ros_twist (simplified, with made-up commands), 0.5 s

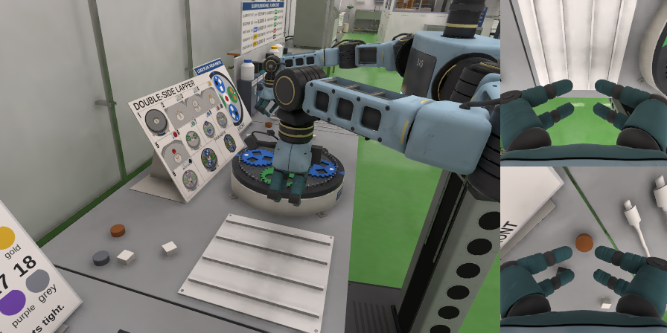R 513 -501 43, -1 1 -100, -70 -71 0, 25, tips 19 -21 109, 19 21 109, -19 21 109, -19 -21 109. L 384 309 154, 1 0 -100, -13 -99 0, 25, tips 19 21 110, 19 -21 109, -19 -21 109, -19 21 109. Base. Camera 376 834 503, 14 -87 -47, -98 -17 3

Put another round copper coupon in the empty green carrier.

right_twist: {linear: {x: 0.001, y: -0.002, z: -0.018}, angular: {x: 0.00, y: 0.00, z: 0.00}}
right_gripper: {position: 0.025}
right_thumb: {thumb_x: 0.000, thumb_y: 0.000, thumb_z: 0.000}
right_index: {index_x: 0.000, index_y: 0.000, index_z: 0.000}
right_middle: {middle_x: 0.000, middle_y: 0.000, middle_z: 0.000}
right_ring: {ring_x: 0.000, ring_y: 0.000, ring_z: 0.000}
left_twist: {linear: {x: 0.000, y: 0.000, z: 0.000}, angular: {x: 0.00, y: 0.00, z: 0.00}}
left_gripper: {position: 0.025}
left_thumb: {thumb_x: 0.000, thumb_y: 0.000, thumb_z: 0.000}
left_index: {index_x: 0.000, index_y: 0.000, index_z: 0.000}
left_middle: {middle_x: 0.000, middle_y: 0.000, middle_z: 0.000}
left_ring: {ring_x: 0.000, ring_y: 0.000, ring_z: 0.000}
cmd_vel: {linear: {x: 0.000, y: 0.000}, angular: {z: 0.000}}
